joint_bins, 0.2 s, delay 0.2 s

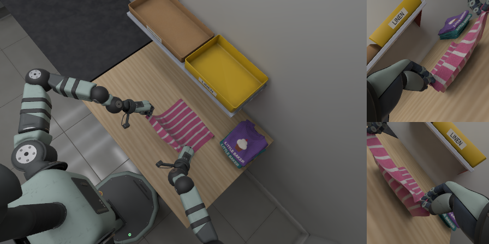R joints 93 43 77 122 46 38 -39, 492 -74 995, 11 18 -98, 95 27 15, 0, tips 13 38 102, 18 48 105, 3 47 105, -11 43 103. L joints 88 64 84 123 41 28 -58, 492 177 997, 11 -17 -98, -95 28 -15, 0, tips 12 -48 98, 18 -37 101, 3 -46 104, -10 -41 102. Torso joints 813. Base. Camera 331 -172 1963, 26 20 -95, 74 -67 6

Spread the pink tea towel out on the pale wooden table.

119 128 130 137 136 138 135 0 128 128 128 128 128 128 128 128 128 128 128 128 116 132 132 138 132 136 129 0 128 128 128 128 128 128 128 128 128 128 128 128 126 128 128 128
